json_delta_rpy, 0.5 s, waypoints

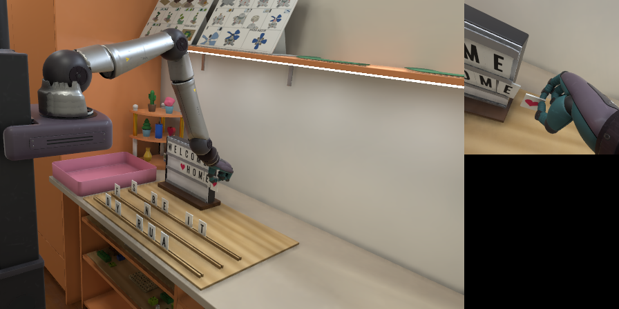R 654 79 147, 11 23 -97, 99 -9 9, 0, tips 17 38 106, 20 52 108, 6 45 63, -10 42 56, -22 42 50. Base. Camera -298 -1041 696, 64 71 -28, 75 -65 8

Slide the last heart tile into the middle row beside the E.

{"arm": {"position": {"x": 13.8, "y": 1.1, "z": 0.7}, "rotation": {"roll": -0.4, "pitch": -0.2, "yaw": -0.1}, "thumb": {"thumb_x": 2.3, "thumb_y": 14.2, "thumb_z": -8.6}, "index": {"index_x": 2.4, "index_y": -13.5, "index_z": -9.8}, "middle": {"middle_x": 0.0, "middle_y": 0.0, "middle_z": -0.1}, "ring": {"ring_x": -0.5, "ring_y": -0.5, "ring_z": 0.7}, "little": {"little_x": 0.7, "little_y": -1.0, "little_z": 0.6}}, "base": {"forward": -0.3, "left": -0.8, "turn_left": 0.0}}
